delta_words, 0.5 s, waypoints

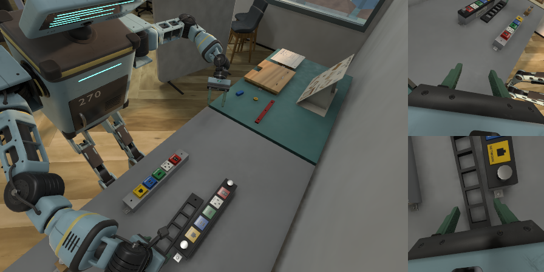R -73 748 176, 24 90 37, 83 0 -55, 76. L 125 639 807, -9 65 -76, -99 1 12, 60. Base. Camera 805, 8 74 67, 99 -10 0

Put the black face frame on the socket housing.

R left 3 down 39 away 2 tipaway 0 L right 0
